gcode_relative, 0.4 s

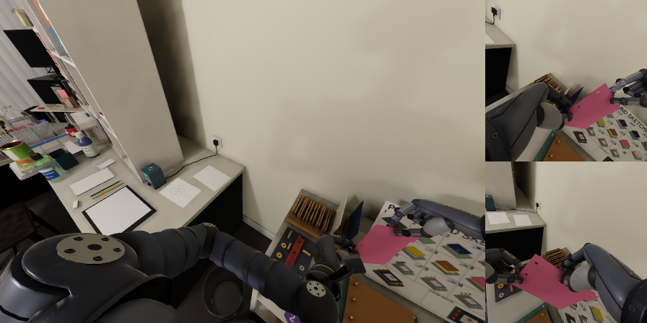R 499 -205 342, -12 34 -93, 84 53 9, 0, tips 16 39 124, 24 54 126, 7 54 126, -10 43 56, -22 42 51. L 427 -132 275, 52 -76 -39, -77 -62 15, 0, tips 15 -41 124, 24 -52 125, 6 -52 125, -10 -40 59, -21 -39 53. Base. Camera 125 41 739, 67 37 -64, 48 -88 0

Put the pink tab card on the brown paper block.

T1 G91 G1 X0.0 Y0.0 Z0.0 A0.0 B0.0 C0.0 S17.1
T1 M100 (thumb) -0.2 -7.4 0.1
T1 M100 (index) 0.0 8.3 -0.1
T1 M100 (middle) 0.1 8.1 0.1
T1 M100 (ring) 0.3 -1.5 6.2
T1 M100 (little) -0.7 -0.2 2.2
T2 G91 G1 X-21.1 Y-12.7 Z-27.0 A-7.0 B11.0 C1.2 S0.0
